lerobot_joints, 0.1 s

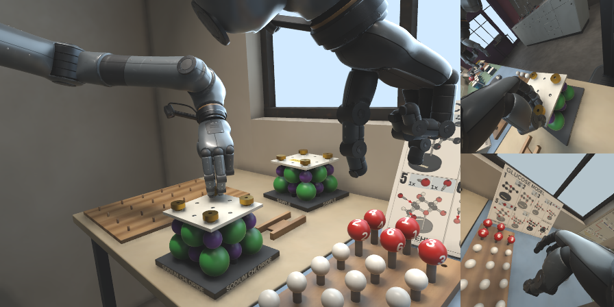R joints 47 111 -71 133 46 -48 86, 502 -399 244, 0 0 -100, 92 -40 0, 40, tips 17 8 124, 27 84 125, 6 44 75, -13 40 67. L joints 66 37 -71 87 107 -63 -63, 517 -24 130, 0 0 -100, 43 90 1, 18, tips 18 -31 123, 25 -66 124, 6 -64 124, -14 -42 57. Torso joints 735. Base. Camera 174 -570 329, 57 80 -20, 80 -59 -8
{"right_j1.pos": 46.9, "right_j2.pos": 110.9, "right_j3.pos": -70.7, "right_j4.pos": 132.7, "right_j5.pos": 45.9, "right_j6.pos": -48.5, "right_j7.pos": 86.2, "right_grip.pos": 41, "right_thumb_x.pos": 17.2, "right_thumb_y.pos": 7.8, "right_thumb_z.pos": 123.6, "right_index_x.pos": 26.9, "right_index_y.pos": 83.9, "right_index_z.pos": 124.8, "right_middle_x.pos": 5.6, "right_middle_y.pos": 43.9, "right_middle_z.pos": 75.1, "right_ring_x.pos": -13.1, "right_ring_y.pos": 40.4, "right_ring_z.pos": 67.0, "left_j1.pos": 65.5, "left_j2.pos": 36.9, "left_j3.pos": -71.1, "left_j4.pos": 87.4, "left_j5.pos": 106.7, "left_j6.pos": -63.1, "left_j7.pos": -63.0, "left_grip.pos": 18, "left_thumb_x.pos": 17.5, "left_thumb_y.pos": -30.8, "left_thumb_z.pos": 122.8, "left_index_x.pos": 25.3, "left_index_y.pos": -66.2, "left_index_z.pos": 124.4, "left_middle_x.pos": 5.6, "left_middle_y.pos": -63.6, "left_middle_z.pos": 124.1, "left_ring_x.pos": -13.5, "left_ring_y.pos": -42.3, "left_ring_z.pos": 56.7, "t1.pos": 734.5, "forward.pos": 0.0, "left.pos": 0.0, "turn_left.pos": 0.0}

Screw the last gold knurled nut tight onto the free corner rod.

{"right_j1.pos": 46.9, "right_j2.pos": 111.2, "right_j3.pos": -70.7, "right_j4.pos": 132.9, "right_j5.pos": 45.9, "right_j6.pos": -48.4, "right_j7.pos": 86.2, "right_grip.pos": 41, "right_thumb_x.pos": 17.1, "right_thumb_y.pos": 8.2, "right_thumb_z.pos": 123.6, "right_index_x.pos": 26.8, "right_index_y.pos": 83.8, "right_index_z.pos": 124.7, "right_middle_x.pos": 5.6, "right_middle_y.pos": 43.8, "right_middle_z.pos": 75.3, "right_ring_x.pos": -13.1, "right_ring_y.pos": 40.5, "right_ring_z.pos": 67.1, "left_j1.pos": 68.9, "left_j2.pos": 26.0, "left_j3.pos": -69.5, "left_j4.pos": 71.7, "left_j5.pos": 111.1, "left_j6.pos": -83.0, "left_j7.pos": -90.2, "left_grip.pos": 3, "left_thumb_x.pos": 18.7, "left_thumb_y.pos": -45.4, "left_thumb_z.pos": 118.5, "left_index_x.pos": 24.3, "left_index_y.pos": -57.0, "left_index_z.pos": 122.1, "left_middle_x.pos": 5.6, "left_middle_y.pos": -56.5, "left_middle_z.pos": 121.2, "left_ring_x.pos": -13.3, "left_ring_y.pos": -41.7, "left_ring_z.pos": 57.1, "t1.pos": 734.5, "forward.pos": 0.0, "left.pos": 0.0, "turn_left.pos": 0.0}
